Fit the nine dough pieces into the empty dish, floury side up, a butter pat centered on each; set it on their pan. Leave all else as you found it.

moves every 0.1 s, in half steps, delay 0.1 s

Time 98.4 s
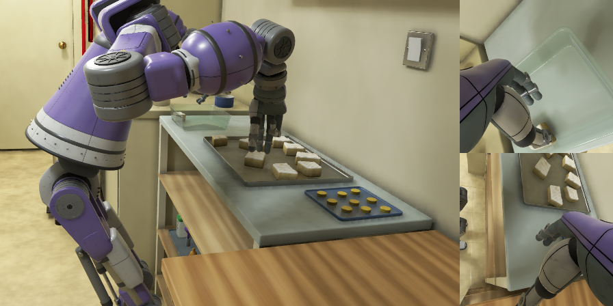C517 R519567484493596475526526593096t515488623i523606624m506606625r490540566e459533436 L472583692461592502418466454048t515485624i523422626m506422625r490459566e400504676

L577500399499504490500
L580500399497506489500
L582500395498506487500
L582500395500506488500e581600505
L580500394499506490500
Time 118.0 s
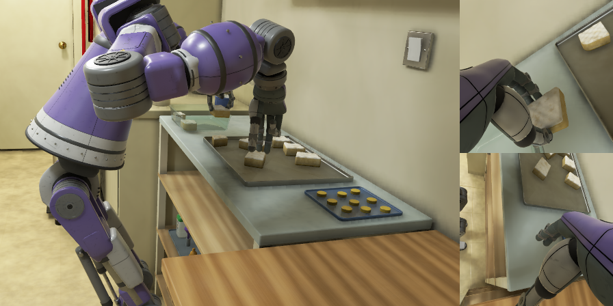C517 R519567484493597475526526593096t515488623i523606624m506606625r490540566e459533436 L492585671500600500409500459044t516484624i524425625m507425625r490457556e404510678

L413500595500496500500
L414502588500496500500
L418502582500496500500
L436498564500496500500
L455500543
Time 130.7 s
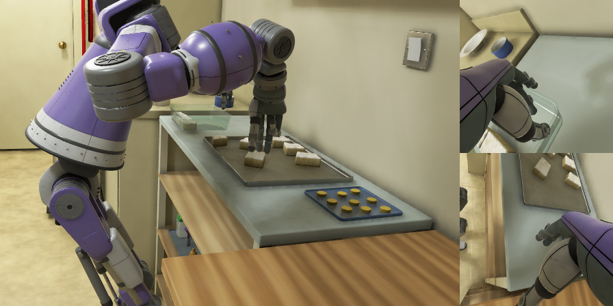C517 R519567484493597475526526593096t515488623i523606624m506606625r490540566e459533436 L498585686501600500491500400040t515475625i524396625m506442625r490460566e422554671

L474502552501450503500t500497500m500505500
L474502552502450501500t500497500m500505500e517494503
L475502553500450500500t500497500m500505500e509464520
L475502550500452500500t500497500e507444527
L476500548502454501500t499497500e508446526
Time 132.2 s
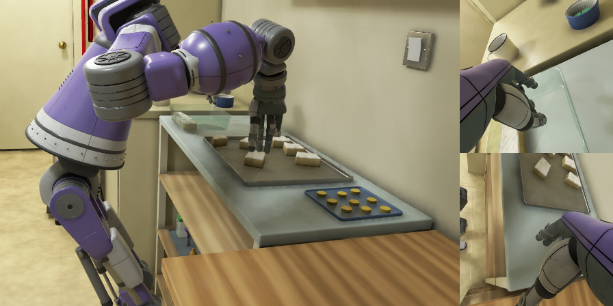C517 R519567484493597475526526593096t515488623i523606624m506606625r490540566e459533436 L487586706500600500555500417022t515460625i524396625m506450626r490460566e427542677

Lt500493497i500505501m500504498r500500499
Lt500498499i500502500m500500499r499500500
Li500505500r500500501
Lt499499501r500500501
Li500504500m500501500
Li500504500
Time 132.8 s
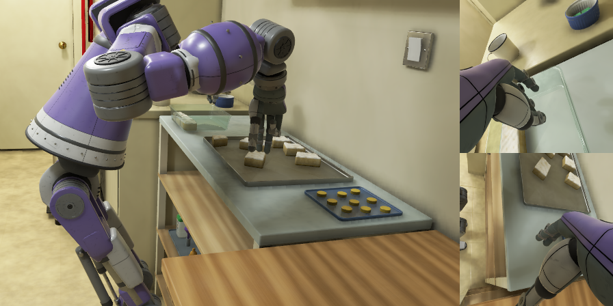C517 R519567484493597475526526593096t515488623i523606624m506606625r490540566e459533436 L487586706500600500555500417016t515458625i524404626m506449625r490460566e427542677

Li500504500m500501500
Li500504500
Li500504500
Li500504500
Li500504500
Li500504500
Li500504500
Li500505500
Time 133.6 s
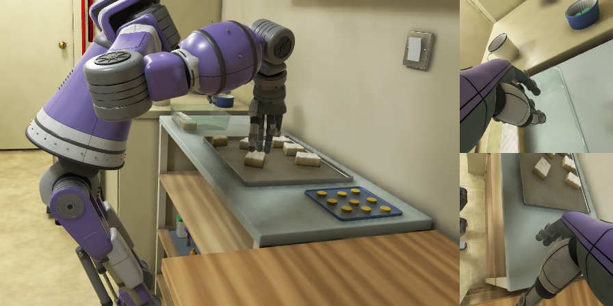C517 R519567484493597475526526593096t515488623i523606624m506606625r490540566e459533436 L487586706500600500555500417012t515458625i523414625m506448626r490460566e427542677

Li500505500
Li500505500
Li500505500
Li500505500
Li500505500
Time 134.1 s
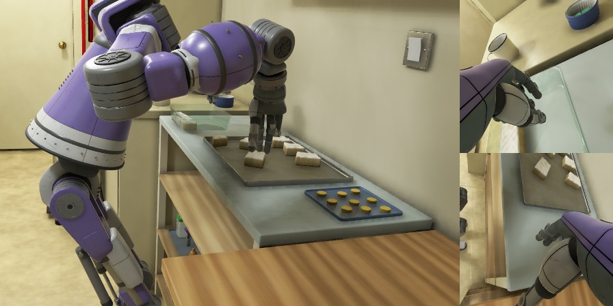C517 R519567484493597475526526593096t515488623i523606624m506606625r490540566e459533436 L487586706500600500555500417008t515458625i523421626m506448626r490460566e427542677

Li500505500
Li500505500
L504500493500506500500t500511500i500512500m500489500
L511500481500516500500t500517499i500505500m500484500
L517500468500528500500t500521500i500496500m500480500
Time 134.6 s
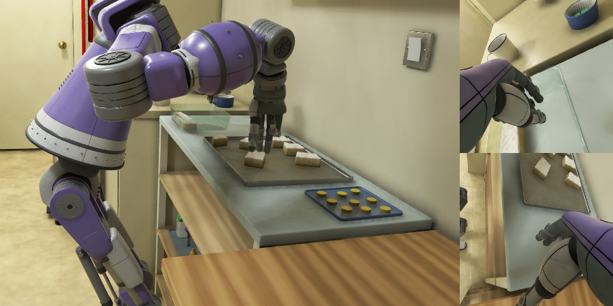C517 R519567484493597475526526593096t515488623i523606624m506606625r490540566e459533436 L488586705500600500552500415009t515462625i524433626m506443626r490460566e426542677

L522498455500540500500t500520500i500487500m500481500
L527498447500548500500t500519500i500484500m500482500
L531498441500550500500t500518500i500483500m500482500
L531498441498550499500t500518499i500483499m500483499
L531498441498552499500t500518499i500483499m500483499
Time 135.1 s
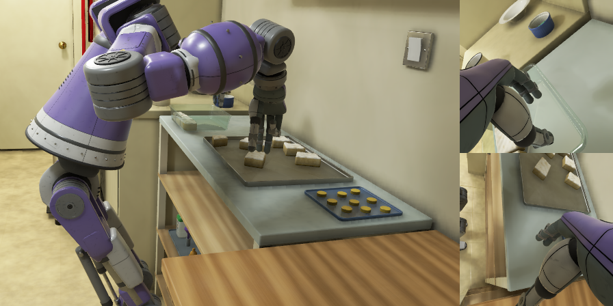C517 R519567484493597475526526593096t515488623i523606624m506606625r490540566e459533436 L495585692500600501514501401065t515493625i524413626m506413626r490460566e424542677

L531498441500550500500t500514499i500489500m500486500
L532498440500552500500
L532496440498552499500i500497500
L530496443498550499500t500501500e501492503
L531498441500550500500
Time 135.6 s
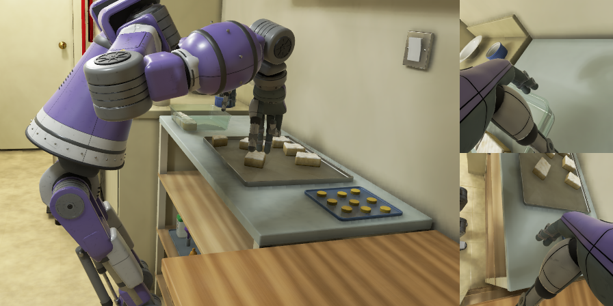C517 R519567484493596475526526593096t515488623i523606624m506606625r490540566e459533436 L503584675500600500466500406096t515510624i524397625m506396626r490460566e423541677

L531498441500550500500
L531498441498552499500
L530498443498552499500
L531498441498550499500
L532498440500550500500
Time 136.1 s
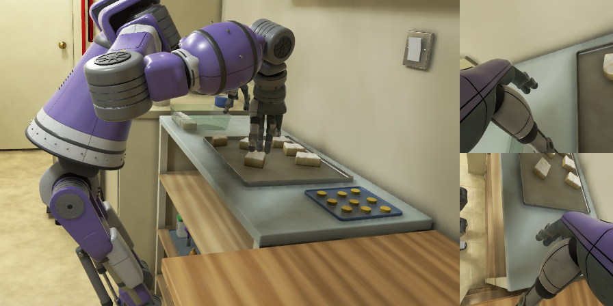C517 R519567484493597475526526593096t515488623i523606624m506606625r490540566e459533436 L512584660500600501426500432096t515510624i524397625m506396626r490460566e426543677

L531498441500552500500
L531498441498552499500
L531500441498550499500
L531504441500550500500
L530512443500550500500
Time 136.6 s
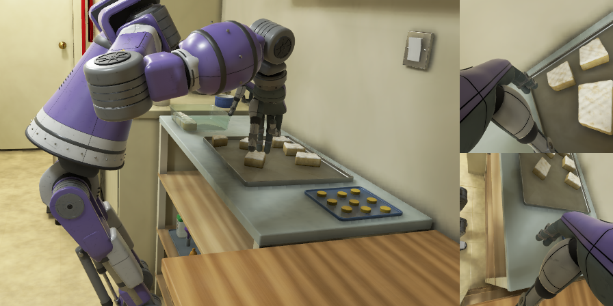C517 R519567484493596475526526593096t515488623i523606624m506606625r490540566e459533436 L520584643500600501403500474096t515510624i524397625m506396626r490460566e432546675

L530520443498550499500
L525524450498544499500
L520520463500532500500e523508493
L512514477500520500500
hold
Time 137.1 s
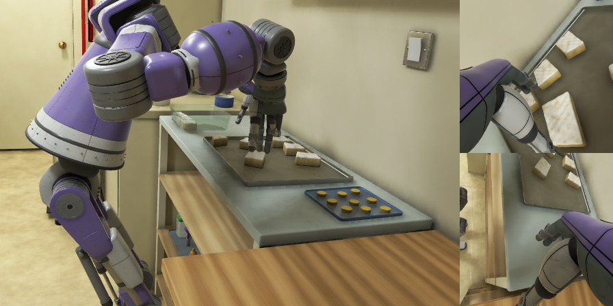C517 R519567484493596475526526593096t515488623i523606624m506606625r490540566e459533436 L527589630500600501401500513096t515510624i524397625m506396626r490460566e439550673

hold
hold
hold
L503524499
L503548499500498500500
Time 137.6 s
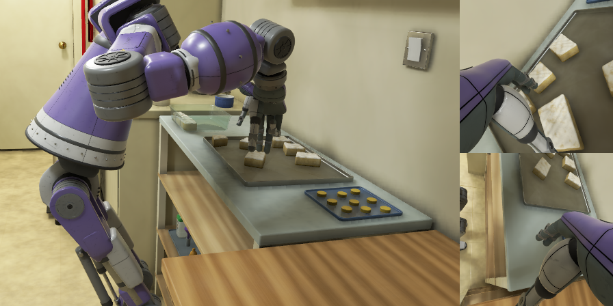C517 R519567484493597475526526593096t515488623i523606624m506606625r490540566e459533436 L527590630500600500401500515096t515510624i524397625m506396626r490460566e439551672

L500554500
L500548500
L501538498
L500528500
L500514500
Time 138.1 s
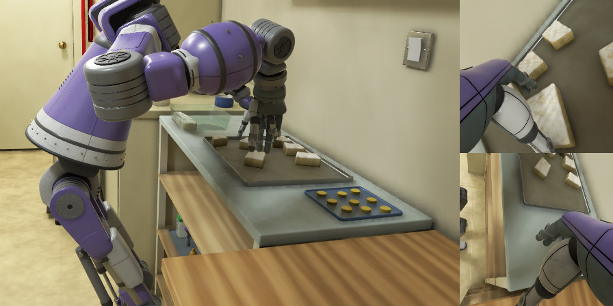C517 R519567484493597475526526593096t515488623i523606624m506606625r490540566e459533436 L527601630500600500401500514096t515510624i524397625m506396626r490460566e438555670

hold
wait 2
Lt500494501i500504501m500504500
Li500504501
Li500504500m500504500
Lt500501500i500503499m500504499
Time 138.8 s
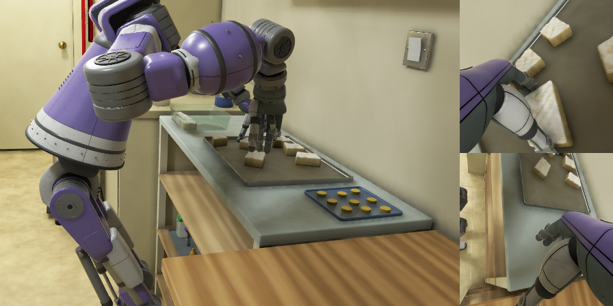C517 R519567484493597475526526593096t515488623i523606624m506606625r490540566e459533436 L527603630500600500401500514091t515506624i524401626m506400626r490460566e437555670

L500500500m500504500
Li500504500m500505500
Li500505500m500505500
Li500506500m500505500
Lt500501500i500505500m500505500
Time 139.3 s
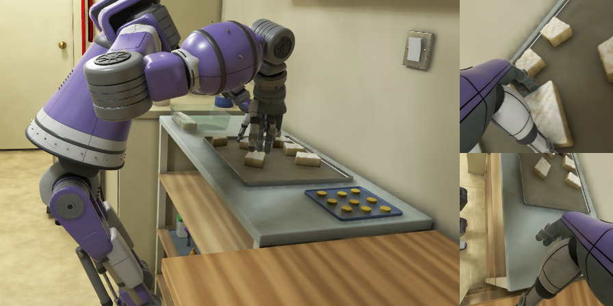C517 R519567484493597475526526593096t515488623i523606624m506606625r490540566e459533436 L527603630500600500401500514086t515508624i524407625m506406625r490460566e437555670

Li500499500m500505500
Lm500505500
Lt500493502i500503500m500501500r500500499
Lt500486503i500507501m500503500r500500497
Lt500482503i500509500m500506499
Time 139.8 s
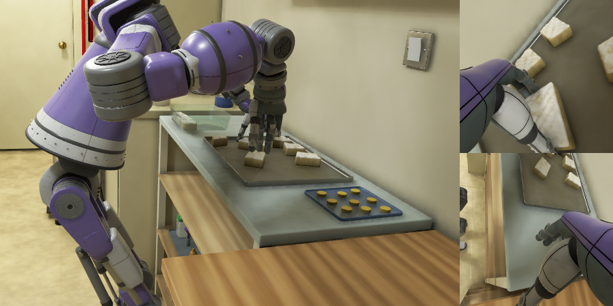C517 R519567484493597475526526593096t515488623i523606624m506606625r490540566e459533436 L527603630500600500401500514084t515508624i524409625m506409625r490460566e437555670

Lr500500497
L500486500t501485502m500507499r500500497
L500456500r500500497
L497426505500494500500t501487502i499509501m500507500r500500497
L491408515500486500500t500490500i499507500m500505500r500499497
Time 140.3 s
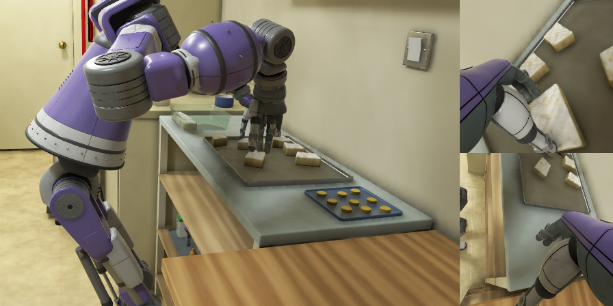C517 R519567484493597475526526593096t515488623i523606624m506606625r490540566e459533436 L527597630500600500401500513065t516495626i524415625m506415625r490460561e438554671

L484420530500474500500t500493499i500505500m500505500r500499497
L476456548499460502500t499512498i501501500m500501501r500500507
L470488557499452502500t499509498i501505500m500504501e468478514
L469502559500450500500t500505499i500505500m500505501
L468502560500448500500t500500499i500505500m500505500
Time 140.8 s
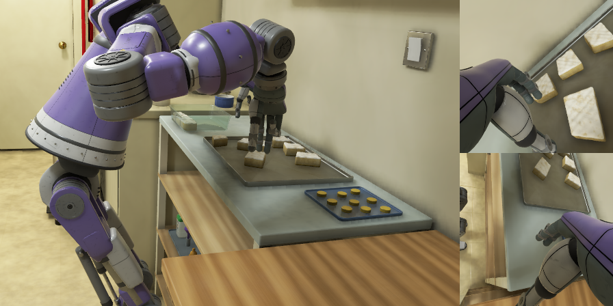C517 R519567484493597475526526593096t515488623i523606624m506606625r490540566e459533436 L520584643500600500403500476060t515497625i524423626m506422626r490460566e432545675

L468502560500448500500t500497500i500506500m500506500
L469502559502448501500t500497500i500506500m500506500
L469504559502448501500t500496500i500506500m500506500
L470502561500448500500t500496500i500506500m500506500
L471502560500450500500t500496500i500506500m500506500
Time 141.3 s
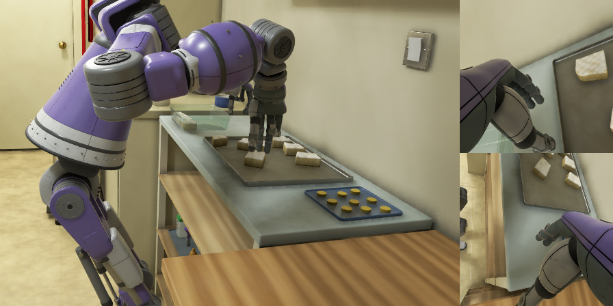C517 R519567484493597475526526593096t515488623i523606624m506606625r490540566e459533436 L512584659501600500426500433046t515493625i524432626m506431626r490460566e426543677

L468502560502448501500t500495500i500506500m500506500
L468504558502450501500t500495500i500506500m500506500
L469502559500450500500t500494500i500506500m500506500e495490504
L468502560499450502500t500493500i500506500m500506500
L468502560501448503500t500492500i500506500m500506500
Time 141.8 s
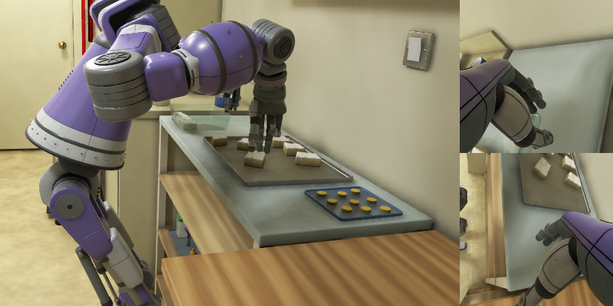C517 R519567484493597475526526593096t515488623i523606624m506606625r490540566e459533436 L503585675500600500465500406029t515485625i524441626m506440626r490460566e423541677

L469502559502448501500t500492500i500506500m500506500
L470502557500450500500t500492499i500507499m500506499
L469502559500450500500t500492499m500506499
L468502560502448501500t500493500
L469502559502450501500t500495500m500502500
